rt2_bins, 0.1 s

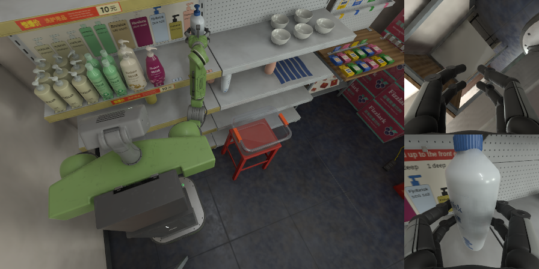R 623 -454 1235, 93 -32 -18, -32 -95 -1, 59, tips 18 -40 146, 18 36 146, -18 35 146, -18 -37 146. L -67 231 454, -97 14 -19, 4 -70 -71, 20, tips 18 18 146, 18 -18 147, -18 -18 147, -18 18 147. Base. Camera -270 -148 1863, 44 -16 -88, -35 -94 0

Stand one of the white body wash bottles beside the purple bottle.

0 128 130 129 127 128 128 165 128 128 128 128 128 128 128 128 128 128 128 128 128 129 128 127 128 128 216 128 128 128 128 128 128 128 128 128 128 128 128 128 128 128
